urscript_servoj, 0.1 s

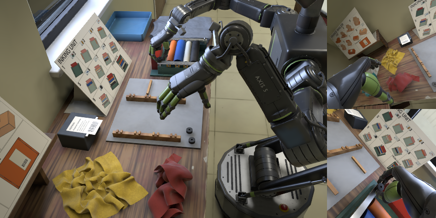R joints 95 41 -90 96 71 -63 41, 573 -138 92, 1 0 -100, 95 32 1, 17, tips 16 30 124, 24 62 125, 6 63 125, -10 40 62, -21 39 56. L joints 126 76 -76 98 83 -107 31, 401 447 329, 1 0 -100, -97 -25 -1, 96, tips 15 12 123, 21 -106 124, 4 -106 125, -13 -107 122, -28 -104 102. Torso joints 290. Base. Camera 347 999 829, 14 -72 -67, -99 -15 -5
servoj([1.6559, 0.7223, -1.5641, 1.6711, 1.2322, -1.1052, 0.7143]) # right
rq_move(210) # right
set_thumb([0.016, 0.030, 0.124]) # right
set_index([0.024, 0.062, 0.125]) # right
set_middle([0.006, 0.063, 0.125]) # right
set_ring([-0.010, 0.040, 0.062]) # right
set_little([-0.021, 0.039, 0.056]) # right
servoj([2.1910, 1.3242, -1.3180, 1.7060, 1.4484, -1.8600, 0.5475]) # left
rq_move(0) # left
set_thumb([0.015, 0.012, 0.123]) # left
set_index([0.021, -0.106, 0.124]) # left
set_middle([0.004, -0.106, 0.125]) # left
set_ring([-0.013, -0.107, 0.122]) # left
set_little([-0.028, -0.104, 0.102]) # left
set_torso([0.290])
set_base([0.000, 0.000, 0.0000])

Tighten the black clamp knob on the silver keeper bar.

servoj([1.6810, 0.6235, -1.5910, 1.6938, 1.0506, -1.3710, 1.2478]) # right
rq_move(249) # right
set_thumb([0.016, 0.045, 0.120]) # right
set_index([0.023, 0.056, 0.123]) # right
set_middle([0.006, 0.054, 0.122]) # right
set_ring([-0.010, 0.040, 0.060]) # right
set_little([-0.021, 0.039, 0.054]) # right
